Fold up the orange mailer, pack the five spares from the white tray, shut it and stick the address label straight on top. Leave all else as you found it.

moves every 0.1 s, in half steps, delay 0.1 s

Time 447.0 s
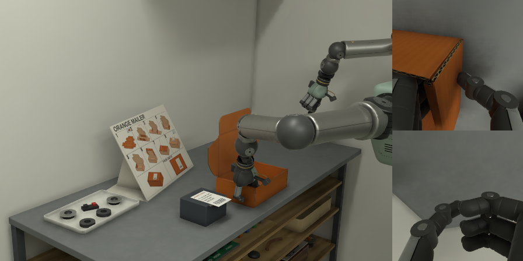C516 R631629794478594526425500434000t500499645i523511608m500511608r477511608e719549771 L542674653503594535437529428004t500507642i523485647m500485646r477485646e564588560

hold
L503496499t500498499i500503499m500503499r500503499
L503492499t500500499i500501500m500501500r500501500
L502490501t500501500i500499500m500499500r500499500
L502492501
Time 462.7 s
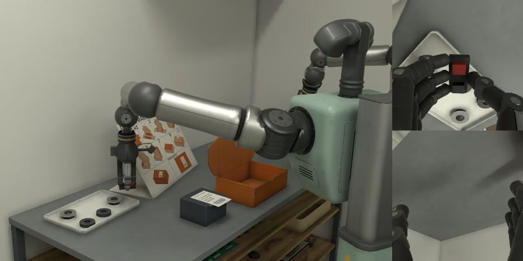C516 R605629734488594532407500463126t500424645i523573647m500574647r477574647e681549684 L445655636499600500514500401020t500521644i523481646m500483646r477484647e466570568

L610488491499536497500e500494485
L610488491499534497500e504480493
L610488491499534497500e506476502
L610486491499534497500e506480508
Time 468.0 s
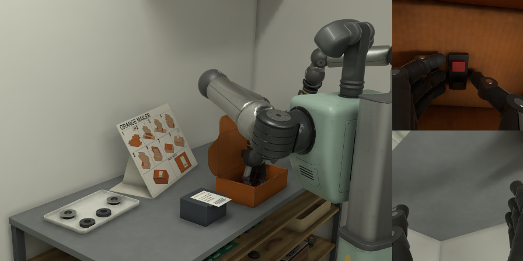C516 R605629735487594532407500463126t500424645i523573647m500574647r477574647e681549684 L555674686500600500440500420032t500526645i523476646m500477646r477477647e512569634

L492410485t500502500i500498500m500498500r500498500
L474428458t500505500i500494500m500494500r500495500
L456454429t500509500i500491500m500491500r500492500e441464447
L445474415t500511500i500489500m500489500r500490500e433476441
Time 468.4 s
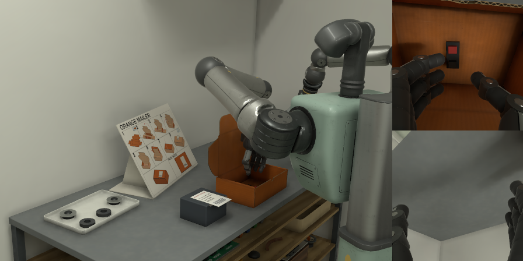C516 R606629735487594532407500463126t500424645i523573647m500574647r477574647e681549684 L553657682500600500440500420035t500527645i523474647m500474647r477474647e507559628

L441484409t500512500i500489500m500489500r500489500e429486435
L443490410e432492432
L442490408e434494424
L438488411e438496419
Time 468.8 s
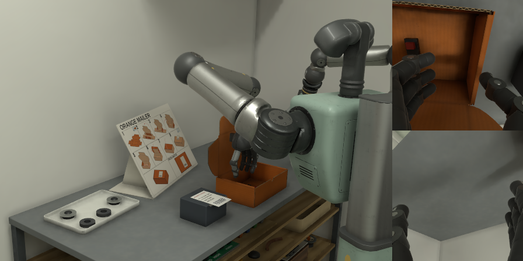C516 R605629734487594532407500463126t500424645i523573647m500574647r477574647e681549684 L540653663500600501440501420059t500539645i523462647m500462647r477462647e492555613

L437488415e443500416
L435486416e445502409
L432488419e451508404
L423490427498498499500e456516402
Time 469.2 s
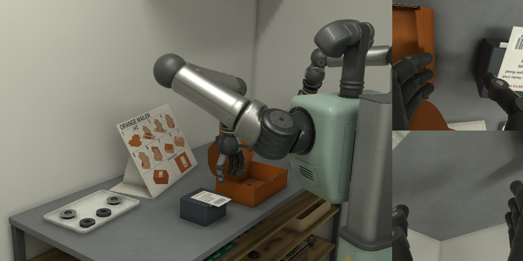C516 R605629734487594532407500463126t500424645i523573647m500574647r477574647e681549684 L526651645500600501440501420063t500541645i523460647m500460647r477461647e478554593

L417494438e462522404
L408500453498496499500e469528414
L401508468497496501500e477530429
L399512482499496502500e486528447
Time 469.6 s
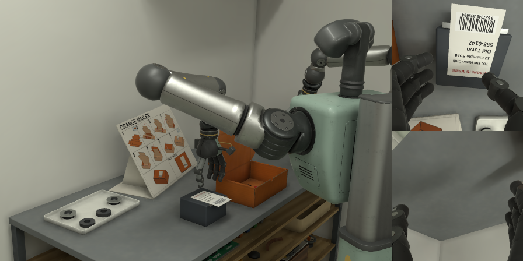C516 R605629734487594532407500463126t500424645i523573647m500574647r477574647e681549684 L507650631501600501442501419063t500541645i523460647m500460647r477461647e469560571

L397514492499494502500
L397514494499494502500
L395514493499494502500
L395514493499494502500
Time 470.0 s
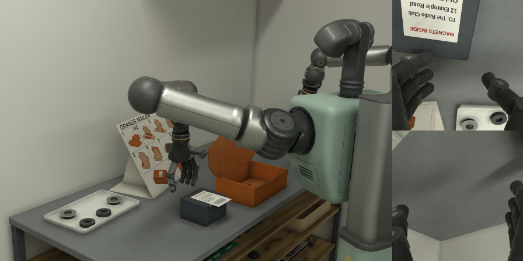C516 R605629734488594532407500463126t500424645i523573647m500574647r477574647e681549684 L484653629501600500445501417063t500541645i523460647m500460647r477461647e466566560

L397514494499494502500e497510495
L399514495499494502500e499502502
L398512497501494503500e499502508
L398512497501494503500
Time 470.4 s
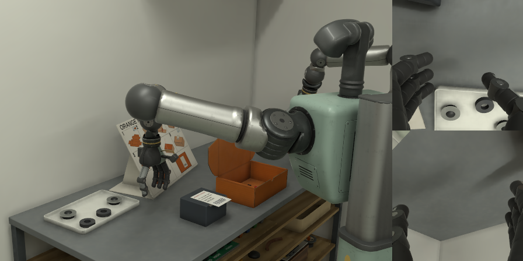C516 R605629734488594532407500463126t500424645i523573647m500574647r477574647e681549684 L461656628501600500449500414063t500541645i523460647m500460647r477461647e465569557

L397514494499494502500
L401512495499494502500
L407510495501494503500
L425508497501494504500
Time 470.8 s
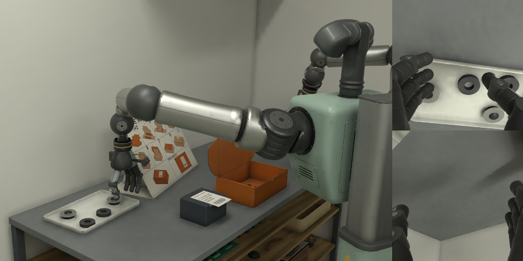C516 R605629734488594532407500463126t500424645i523573647m500574647r477574647e681549684 L438660627501600500453501412063t500541645i523460647m500460647r477461647e465570562

L450506499
L477500499
L494498498
hold
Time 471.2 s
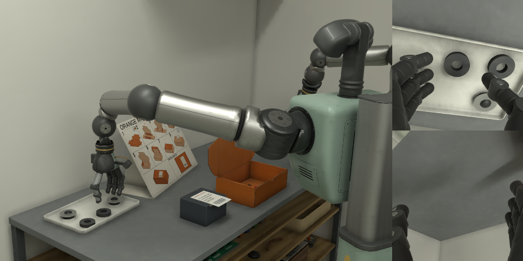C516 R605629734488594532407500463126t500424645i523573647m500574647r477574647e681549684 L425662627500600500455500411063t500541645i523460647m500460647r477461647e465571567

hold
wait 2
L504496499
L506496500
hold
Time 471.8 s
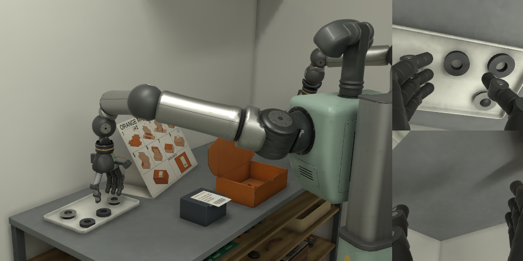C516 R605629734488594532407500463126t500424645i523573647m500574647r477574647e681549684 L425662627500600500455500411063t500541645i523460647m500460647r477461647e465571567

hold
hold
L495516503
L487538506
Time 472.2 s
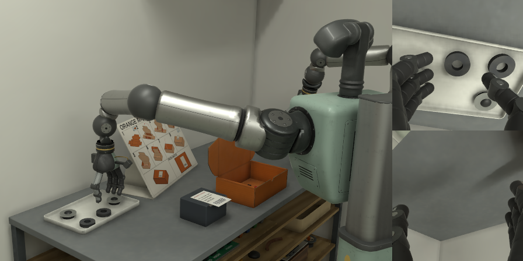C516 R605629734488594532407500463126t500424645i523573647m500574647r477574647e681549684 L426662628500600500455500411063t500542645i523460647m500460647r477461647e465571567

L486552506
L488556505
L496548501e498538520
L503536499e497536510
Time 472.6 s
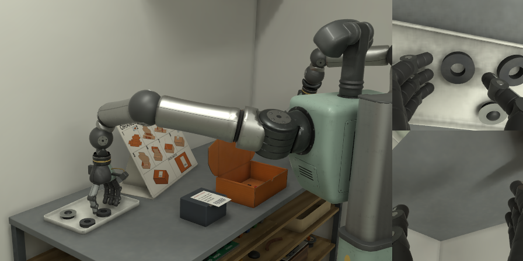C516 R605629734488594532407500463126t500424645i523573647m500574647r477574647e681549684 L422674629500600500455500411063t500542645i523460647m500460647r477461647e465576572

L503520497
L501508496500500500500r500499500
Lt500496500i500503500m500503500r500503500
Lt500493500i500507500m500507500r500507500
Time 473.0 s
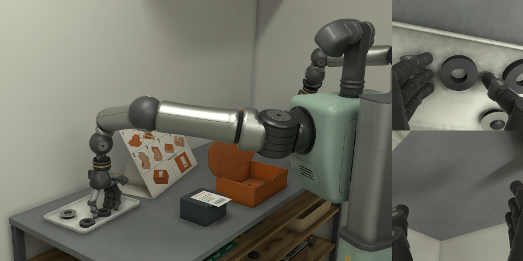C516 R605629734487594532407500463126t500424645i523573647m500574647r477574647e681549684 L422677629500600501455501411063t500541645i523461646m500461646r477461646e464581572

Lt500490500i500510500m500510500r500510500
Lt500488500i500512500m500512500r500512500
L501506492t500499500i500500501m500500501r500501500
Lt500492499i500504500m500504500r500504500
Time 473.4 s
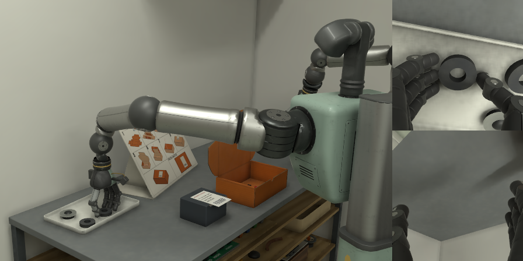C516 R605629734488594532407500463126t500424645i523573647m500574647r477574647e681549684 L423677630500600502455502411046t500532645i523469646m500468646r477470646e464581572

Lt500484496i500506499m500509499r500505499
Lt500479494i500510498m500513498r500510498
Lt500482494m500514497
Lt500481494i500511498m500519496r500508498
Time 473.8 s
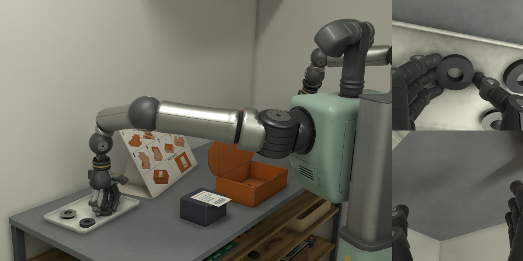C516 R605629734488594532407500463126t500424645i523573647m500574647r477574647e681549684 L422677630500600501455501411044t500528644i523472646m500466646r477476645e464581572

Lm500520496
Lm500521496
Lr500503500
L502492494
L502468494
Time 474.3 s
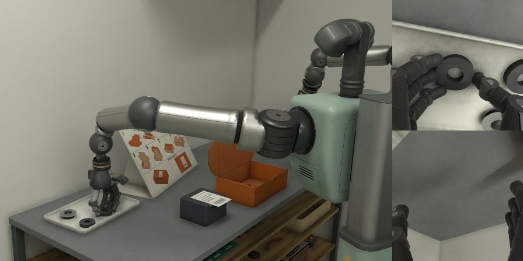C516 R605629734488594532407500463126t500424645i523573647m500574647r477574647e681549684 L422677630501600501455501411043t500528644i523473646m500467646r477479644e464581572

L509438499
L521412500
L544416500500502500500
L578440500500504500500
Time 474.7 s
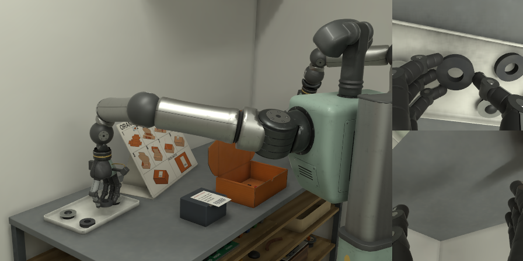C516 R605629734488594532407500463126t500424645i523573647m500574647r477574647e681549684 L424665629500600500455500411043t500528644i523473646m500467647r477479645e465576569

L599466500498506499500t500482494m500519496r500502499e501484465
L604480502498506499500e502486473
L608486503500506500500e503484478
L611486502501506498500e502486486
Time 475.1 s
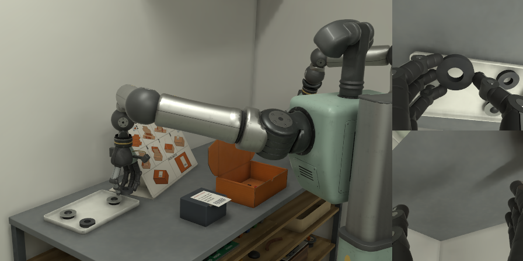C516 R605629734488594532407500463126t500424645i523573647m500574647r477574647e681550684 L443656629499600500452500413043t500528644i523473646m500467647r477479645e465572560

L611486500501506498500e503486497
L609486501501506498500
L608486503501506498500e505478510
L609486501499504497500e508470521
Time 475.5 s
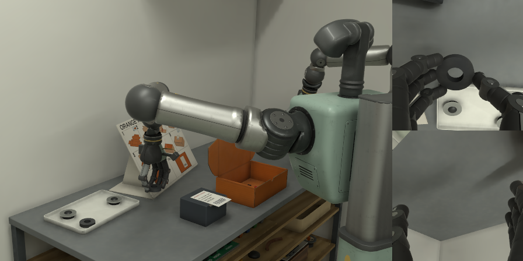C516 R605629734488594532407500463126t500424645i523573647m500574647r477574647e681549684 L467654630499600501447500415043t500528644i523473646m500467647r477479645e465570557

L609486501499504497500e507474530
L609486501501506498500e508478534
L608486503501506498500e511476544
L607488507501506498500e514474555
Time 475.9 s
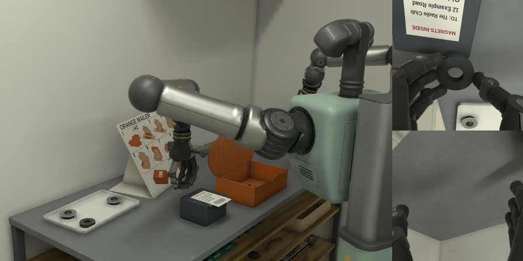C516 R605629734488594532407500463126t500424645i523573647m500574647r477574647e681549684 L491651630499600500444500417043t500528644i523473646m500467647r477479645e467564562

L606492517501506498500e521472572
L601496533e528472589
L595502550499502497500e536476602
L586508566e543486608
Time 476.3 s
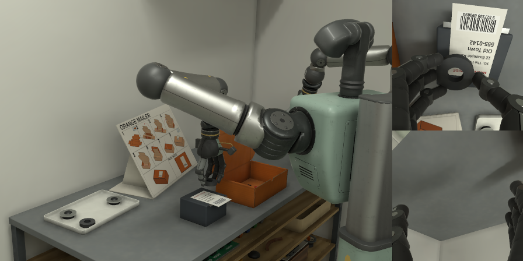C516 R605629734488594532407500463126t500424645i523573647m500574647r477574647e681549684 L513650634499600500441500419043t500528644i523473646m500467647r477479645e471557577

L574514576501502498500e548496606
L564516582e552500599
L554516587e555506591
L542518591502500501500e555512585
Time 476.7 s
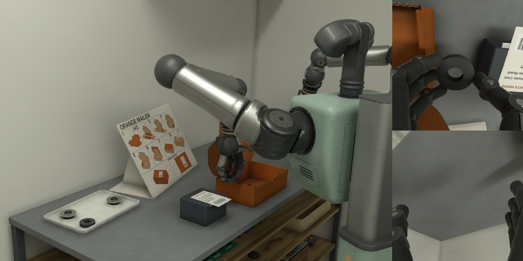C516 R605629735488594532407500463126t500424645i523573647m500574647r477574647e681549684 L530653650500600499440500420043t500528644i523473646m500467647r477479645e482555600

L530520596e555516577
L522522593t500483495e554520568
L517518583e549522558
L511512563e539516542
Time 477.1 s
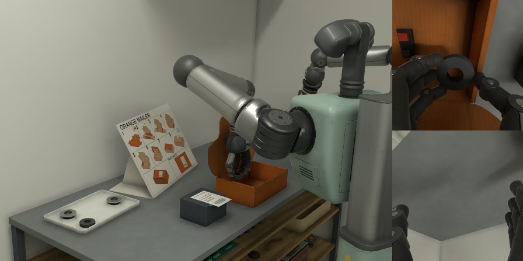C516 R605629735488594532407500463126t500424645i523573647m500574647r477574647e681549684 L538658671500600499440499420043t500528644i523473646m500467647r477479645e494558618

L505506535e526508525
L500502513
hold
hold
